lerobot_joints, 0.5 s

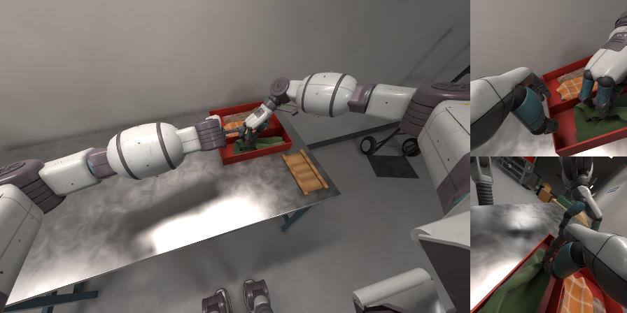R joints 89 52 -92 84 131 -65 -92, 651 -216 74, -6 18 -98, -26 95 19, 0, tips 22 53 151, 32 69 154, 5 68 153. L joints 81 29 -87 114 17 -80 97, 665 -81 116, 17 -20 -96, -98 -9 -16, 60, tips 21 -18 153, 30 -98 155, 6 -98 155. Torso joints 512. Base. Head -14 54. Camera 163 -18 673, 56 -14 -81, -25 -97 0
{"right_j1.pos": 89.3, "right_j2.pos": 51.9, "right_j3.pos": -92.1, "right_j4.pos": 84.3, "right_j5.pos": 131.0, "right_j6.pos": -64.6, "right_j7.pos": -91.6, "right_grip.pos": 0, "right_thumb_x.pos": 22.1, "right_thumb_y.pos": 52.9, "right_thumb_z.pos": 150.6, "right_index_x.pos": 31.7, "right_index_y.pos": 69.1, "right_index_z.pos": 154.0, "right_middle_x.pos": 5.1, "right_middle_y.pos": 68.3, "right_middle_z.pos": 153.4, "left_j1.pos": 80.8, "left_j2.pos": 28.6, "left_j3.pos": -86.5, "left_j4.pos": 113.5, "left_j5.pos": 17.3, "left_j6.pos": -79.8, "left_j7.pos": 96.7, "left_grip.pos": 50, "left_thumb_x.pos": 21.2, "left_thumb_y.pos": -18.1, "left_thumb_z.pos": 153.0, "left_index_x.pos": 30.0, "left_index_y.pos": -98.2, "left_index_z.pos": 154.7, "left_middle_x.pos": 5.7, "left_middle_y.pos": -98.5, "left_middle_z.pos": 154.8, "t1.pos": 511.7, "forward.pos": 0.0, "left.pos": 0.0, "turn_left.pos": 0.0, "pan.pos": -14.3, "tilt.pos": 54.5}

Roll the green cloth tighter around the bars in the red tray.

{"right_j1.pos": 84.9, "right_j2.pos": 52.0, "right_j3.pos": -87.7, "right_j4.pos": 78.0, "right_j5.pos": 143.1, "right_j6.pos": -67.7, "right_j7.pos": -99.1, "right_grip.pos": 0, "right_thumb_x.pos": 24.9, "right_thumb_y.pos": 77.1, "right_thumb_z.pos": 139.6, "right_index_x.pos": 29.4, "right_index_y.pos": 50.3, "right_index_z.pos": 146.0, "right_middle_x.pos": 6.0, "right_middle_y.pos": 59.9, "right_middle_z.pos": 149.4, "left_j1.pos": 80.7, "left_j2.pos": 28.6, "left_j3.pos": -86.5, "left_j4.pos": 113.5, "left_j5.pos": 17.3, "left_j6.pos": -79.8, "left_j7.pos": 96.7, "left_grip.pos": 51, "left_thumb_x.pos": 21.3, "left_thumb_y.pos": -17.8, "left_thumb_z.pos": 153.0, "left_index_x.pos": 30.0, "left_index_y.pos": -98.4, "left_index_z.pos": 154.7, "left_middle_x.pos": 5.7, "left_middle_y.pos": -98.5, "left_middle_z.pos": 154.7, "t1.pos": 511.9, "forward.pos": 0.0, "left.pos": 0.1, "turn_left.pos": 0.0, "pan.pos": -14.2, "tilt.pos": 54.5}
